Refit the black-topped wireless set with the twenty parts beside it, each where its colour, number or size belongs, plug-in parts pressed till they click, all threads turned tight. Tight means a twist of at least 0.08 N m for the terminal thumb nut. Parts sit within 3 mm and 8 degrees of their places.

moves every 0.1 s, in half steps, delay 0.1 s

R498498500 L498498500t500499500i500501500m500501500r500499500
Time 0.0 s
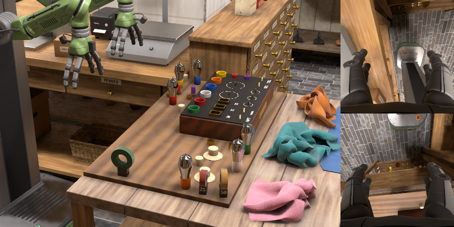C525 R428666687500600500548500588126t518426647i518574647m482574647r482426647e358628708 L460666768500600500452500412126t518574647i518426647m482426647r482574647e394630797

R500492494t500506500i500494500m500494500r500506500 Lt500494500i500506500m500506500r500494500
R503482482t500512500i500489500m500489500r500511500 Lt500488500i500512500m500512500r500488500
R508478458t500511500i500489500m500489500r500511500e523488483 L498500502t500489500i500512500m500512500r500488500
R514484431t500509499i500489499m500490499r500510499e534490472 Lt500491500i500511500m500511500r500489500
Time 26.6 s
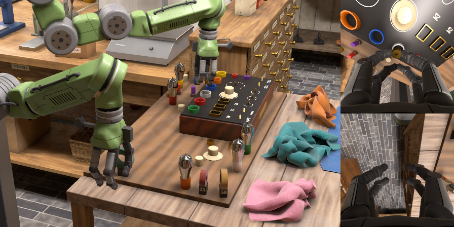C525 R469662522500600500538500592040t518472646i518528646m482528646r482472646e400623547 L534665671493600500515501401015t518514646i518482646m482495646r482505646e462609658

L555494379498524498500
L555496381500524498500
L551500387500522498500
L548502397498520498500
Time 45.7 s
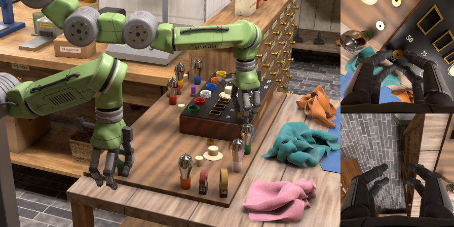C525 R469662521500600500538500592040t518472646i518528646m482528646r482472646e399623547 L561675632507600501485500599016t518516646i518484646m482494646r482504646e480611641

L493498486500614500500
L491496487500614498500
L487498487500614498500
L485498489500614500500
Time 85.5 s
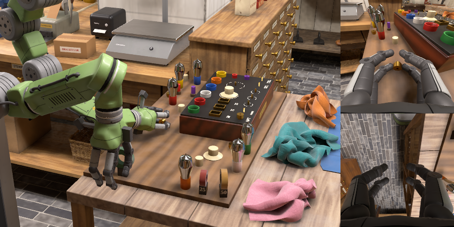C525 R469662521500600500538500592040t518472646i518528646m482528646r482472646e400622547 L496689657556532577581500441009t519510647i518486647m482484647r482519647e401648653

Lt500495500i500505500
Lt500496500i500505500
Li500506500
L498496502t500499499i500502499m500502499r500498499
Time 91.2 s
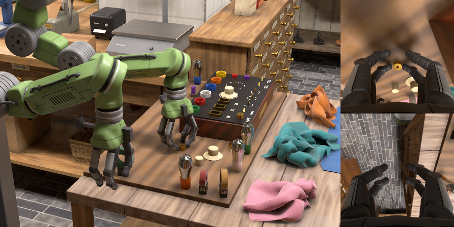C525 R469662521500600500538500592040t518472646i518528646m482528646r482472646e400622547 L509691617505600492585500552021t519520645i518483644m482483645r482517645e431633642

L498460500t500506502m500491502r500509502
L498460502m500490502r500510502
L498470500m500496501r500504501
L498484500500500502500
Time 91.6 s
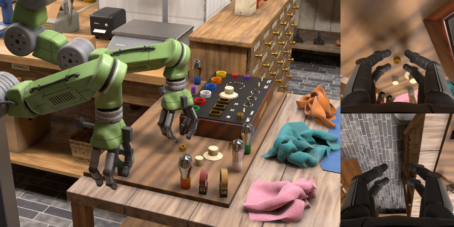C525 R469662521500600500538500592040t518472646i518528646m482528646r482472646e400622547 L509684617506600492586499552030t519524646i518477647m482475647r482525647e431630642

Lm500501500r500499500
hold
L498498502m500501500r500499500
hold
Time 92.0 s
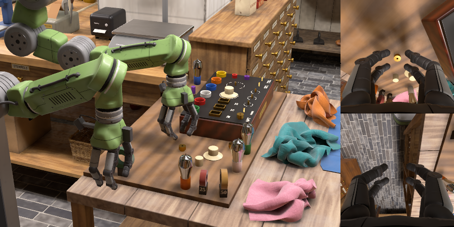C525 R469662521500600500538500592040t518472646i518528646m482528646r482472646e400622547 L509683617505600492586500552031t519524646i518477647m482476647r482524647e432629642

hold
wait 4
L499486486500504500500t500502501i500497500m500498500r500502500
L500472466502510500500t500508501i500492500m500492500r500508500
L504462440502520500500t500508500i500491500m500491500r500508500
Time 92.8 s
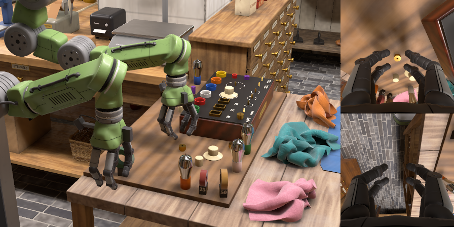C525 R469662521500600500538500592040t518472646i518528646m482528646r482472646e400622547 L509681615505600492586500550034t519525647i518475647m482475647r482525647e433628641

L503458414504528502500
L504454392504534502500i500497500
L505454378504538502500
L503456374506540502500
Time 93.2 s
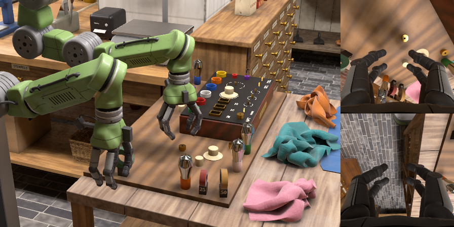C525 R469662521500600500538500592040t518472646i518528646m482528646r482472646e400622547 L510673597502600494595500531048t519532647i518468647m482467647r482532647e442622631

L504456372504540500500
L503462378504540500500
L503468388504536500500
L501480408502530498500
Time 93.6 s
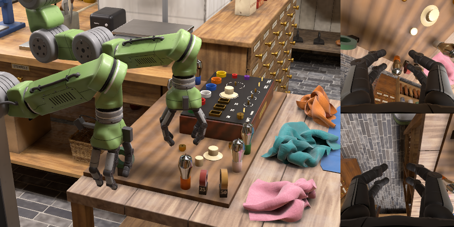C525 R469663521500600500538500592040t518472646i518528646m482528646r482472646e399622547 L511665574499600498600501506048t519532646i518468647m482467647r482532647e449615619

L502492430500522498500
L500508460500514498500
L499516482
L500514496498502498500
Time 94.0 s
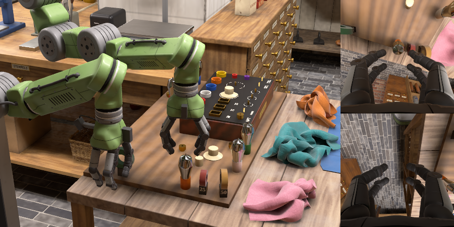C525 R469663521500600500538500592040t518472646i518528646m482528646r482472646e399622547 L512664558499600501599501489048t519532646i518468647m482467647r482532647e454610608

hold
hold
hold
hold
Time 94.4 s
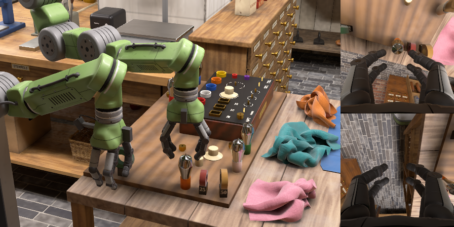C525 R469662521500600500538500592040t518472646i518528646m482528646r482472646e399622547 L512666557500600500599500488048t519532646i518468647m482467647r482532647e454611608

hold
hold
L500498504
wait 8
L498508502
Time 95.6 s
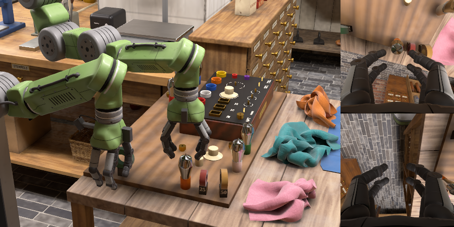C525 R469663521500600500538500592040t518472646i518528646m482528646r482472646e399622547 L512666557500600500599500488048t519532646i518468647m482467647r482532647e454611608

L496516502
L496526504
L496532502
L498532502
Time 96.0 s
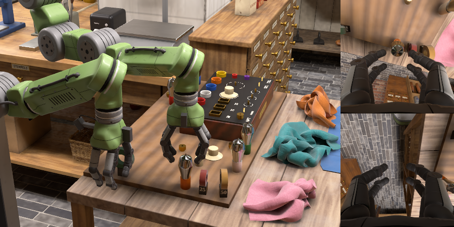C525 R469663521500600500538500592040t518472646i518528646m482528646r482472646e399622547 L512671557500600500599500488048t519532646i518468647m482467647r482532647e454614608

L498526502500500500500
L498520504
L498514502t500497500i500503500m500503500r500497500
Lt500495500i500505500m500505500r500494500
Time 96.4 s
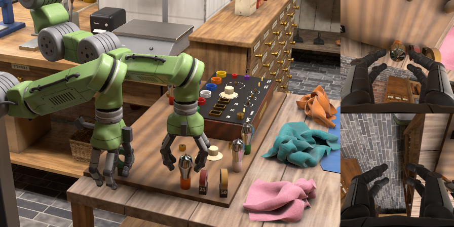C525 R469663521500600500538500592040t518472646i518528646m482528646r482472646e399622547 L512675557500600500599500488047t519532646i518468647m482467647r482532647e454616608

Li500505500m500505500
Lt500495500i500505500m500506500r500494500
Lt500495500i500505500m500506500r500494500
Lt500495500i500505500m500506500r500494500
